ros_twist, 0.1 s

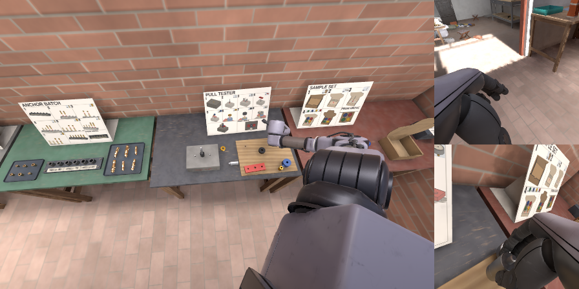R 132 -682 886, 0 -1 -100, -41 -91 1, 19, tips 14 32 124, 22 66 126, 5 66 125, -12 59 122, -31 60 109. L 231 327 981, 50 12 -86, 35 -94 7, 96, tips 15 12 123, 26 -105 124, 5 -106 125, -16 -106 122, -40 -102 103. Base. Head -59 63. Camera 192 -54 1748, 23 -39 -89, -86 -51 0

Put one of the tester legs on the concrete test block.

right_twist: {linear: {x: 0.015, y: 0.008, z: 0.003}, angular: {x: 0.00, y: 0.00, z: 0.00}}
right_gripper: {position: 0.004}
right_thumb: {thumb_x: 0.000, thumb_y: 0.000, thumb_z: 0.000}
right_index: {index_x: 0.000, index_y: 0.000, index_z: 0.000}
right_middle: {middle_x: 0.000, middle_y: 0.000, middle_z: 0.000}
right_ring: {ring_x: 0.000, ring_y: 0.000, ring_z: 0.000}
right_little: {little_x: 0.000, little_y: 0.000, little_z: 0.000}
left_twist: {linear: {x: 0.000, y: 0.000, z: 0.000}, angular: {x: 0.00, y: 0.00, z: 0.00}}
left_gripper: {position: 0.096}
left_thumb: {thumb_x: 0.000, thumb_y: 0.000, thumb_z: 0.000}
left_index: {index_x: 0.000, index_y: 0.000, index_z: 0.000}
left_middle: {middle_x: 0.000, middle_y: 0.000, middle_z: 0.000}
left_ring: {ring_x: 0.000, ring_y: 0.000, ring_z: 0.000}
left_little: {little_x: 0.000, little_y: 0.000, little_z: 0.000}
cmd_vel: {linear: {x: 0.000, y: 0.000}, angular: {z: 0.00}}
head: {pan: 0.00, tilt: 0.00}
